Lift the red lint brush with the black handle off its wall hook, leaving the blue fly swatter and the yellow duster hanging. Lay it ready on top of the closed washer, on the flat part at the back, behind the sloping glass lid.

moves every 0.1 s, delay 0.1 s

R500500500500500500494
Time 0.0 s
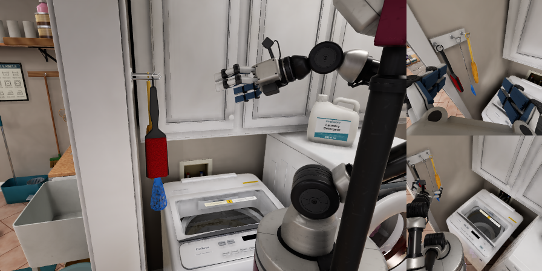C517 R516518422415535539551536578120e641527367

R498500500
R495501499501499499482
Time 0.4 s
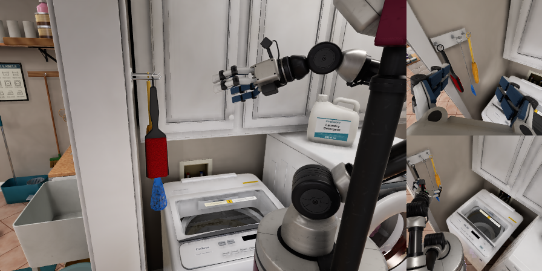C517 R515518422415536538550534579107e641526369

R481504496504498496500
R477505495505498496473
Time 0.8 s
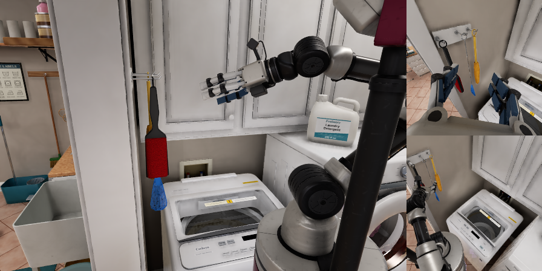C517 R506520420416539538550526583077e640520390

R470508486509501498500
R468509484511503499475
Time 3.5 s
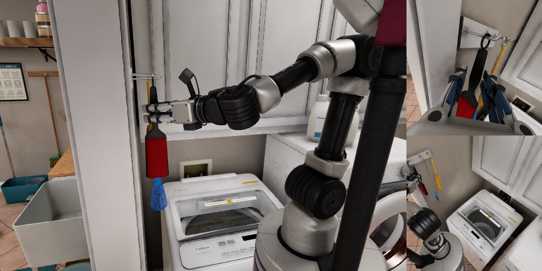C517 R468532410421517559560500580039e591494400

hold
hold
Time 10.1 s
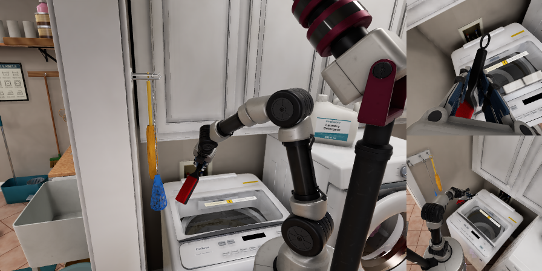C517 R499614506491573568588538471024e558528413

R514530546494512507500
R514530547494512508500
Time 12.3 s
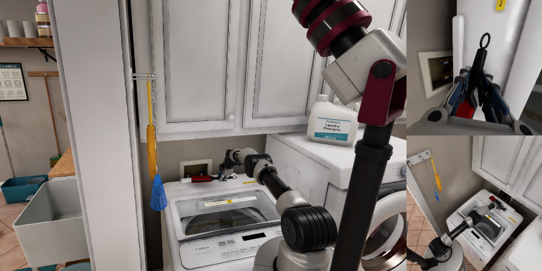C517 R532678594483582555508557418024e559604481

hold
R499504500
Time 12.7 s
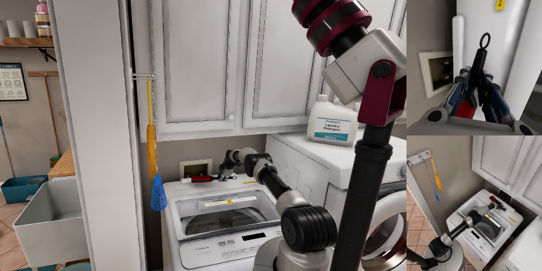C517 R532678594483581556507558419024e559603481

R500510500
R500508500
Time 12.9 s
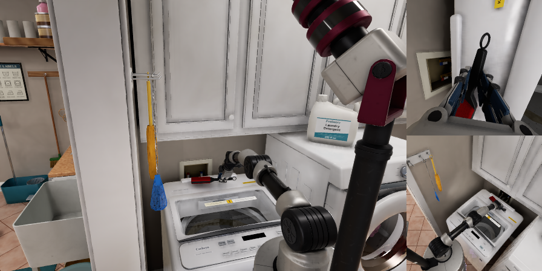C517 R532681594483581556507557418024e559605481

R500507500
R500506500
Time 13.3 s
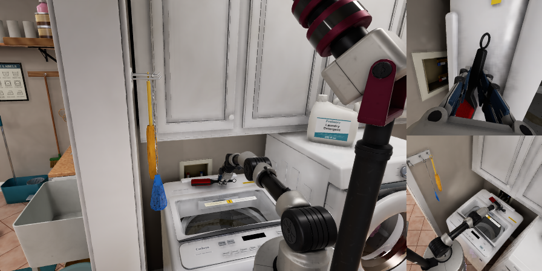C517 R532684594483581556507558418024e559608482

hold
hold
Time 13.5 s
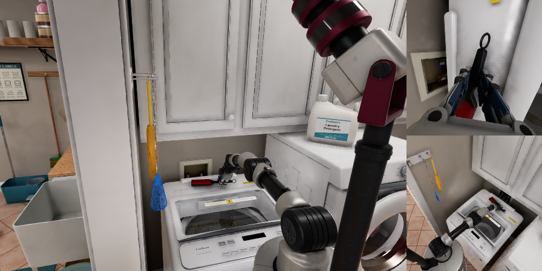C517 R532685594483581556507558419024e559609482

R500500500500500500511
hold
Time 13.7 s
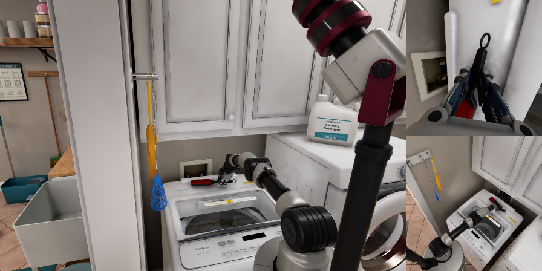C517 R532685594483581556507558419024e559608482

hold
hold
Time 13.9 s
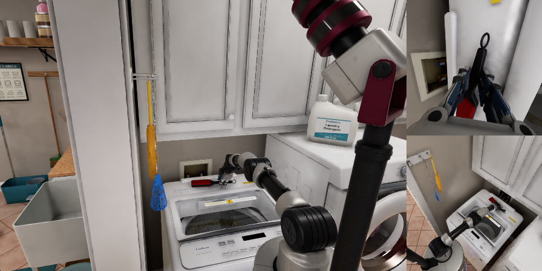C517 R532684595483581556507558419032e559609482

hold
hold
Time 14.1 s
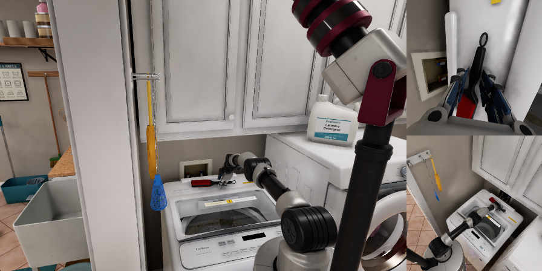C517 R532684594483581556507558419035e559608482

R500500498499500500507
R500499496498499500500
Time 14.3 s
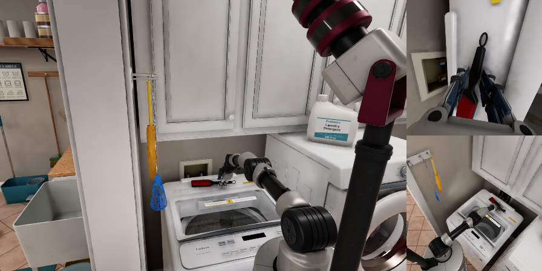C517 R532684594483581556507558419035e559608482

R500497492497499500512
R501496489497500500500
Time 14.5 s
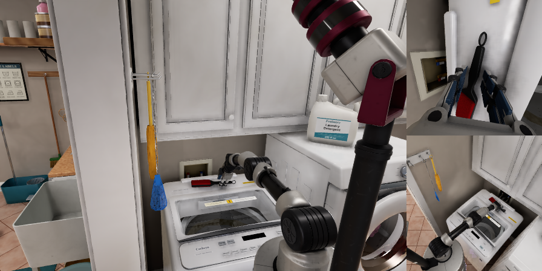C517 R532684593483582555508556418044e559607482

R501493485496500499507
R501489482495500499500
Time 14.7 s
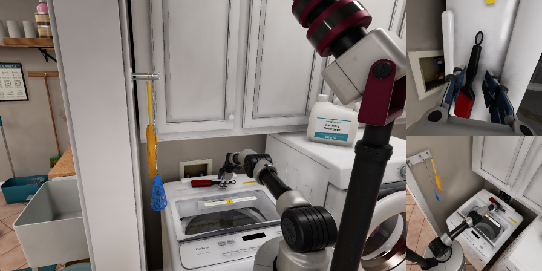C517 R532683591483583553508554416049e559604481

R501483480495500499509
R502475479496500499500
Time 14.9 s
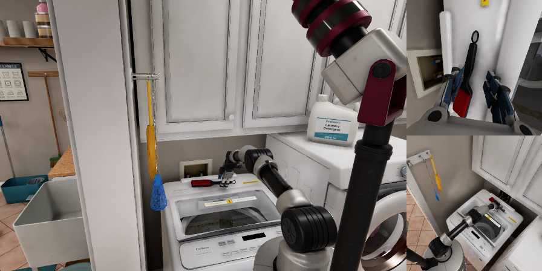C517 R532681587484585550508551414055e559598480

R502470481497499499508
R501472484
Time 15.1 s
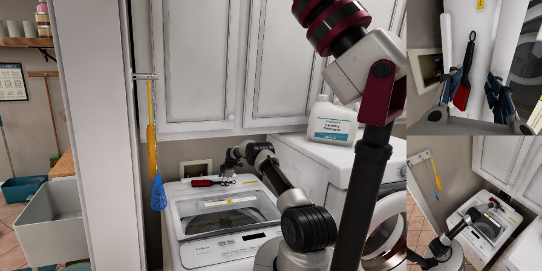C517 R533675582484586548509549413062e559589478

R501479488498500500505
R500486493499500500500
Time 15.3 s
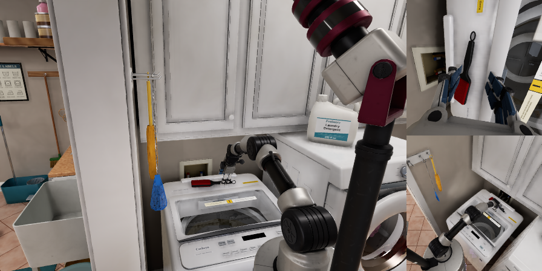C517 R533669579484587547509548413067e559582476

R500493497
hold
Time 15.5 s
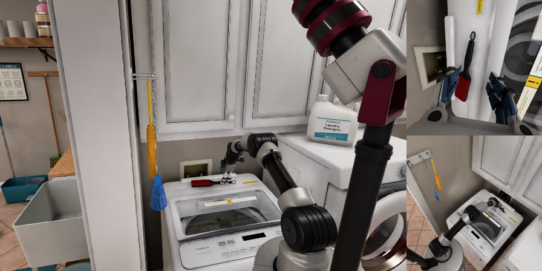C517 R533667578484587546509548413069e560578475

hold
hold
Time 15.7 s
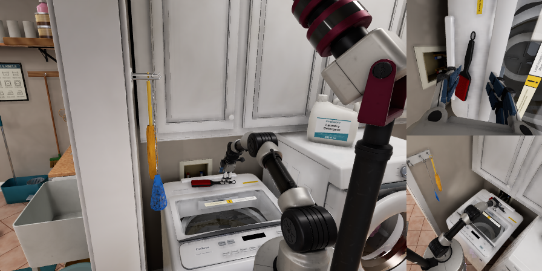C517 R533666578484587546509548413069e560578474

hold
hold
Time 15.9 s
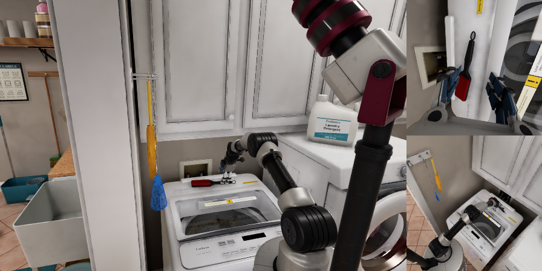C517 R533667578484587546509548413069e560578475

hold
hold
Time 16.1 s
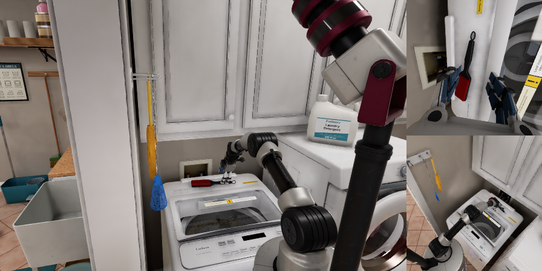C517 R533666578484587546509548413069e560578475

hold
hold
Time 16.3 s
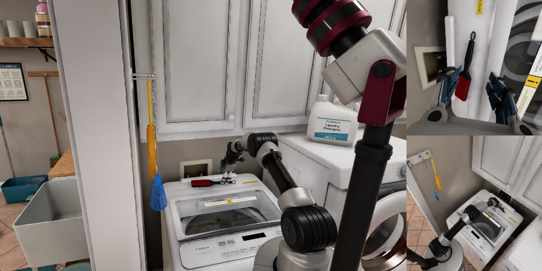C517 R533667578484587546509548413069e560578475

done
